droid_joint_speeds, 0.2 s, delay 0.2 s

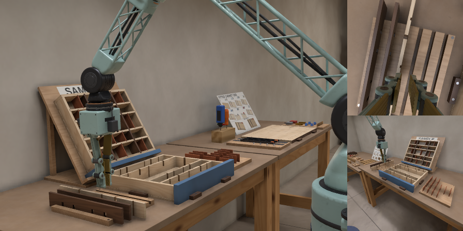R joints -11 42 101 -1 37 6, 801 148 99, 0 -1 -100, 10 -99 1, 18. Torso joints 149. Camera -177 1108 477, 58 -81 -12, -82 -58 -2

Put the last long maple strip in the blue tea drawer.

[0.00, 0.01, -0.02, 0.05, -0.01, -0.01, 0.90, 0.000]
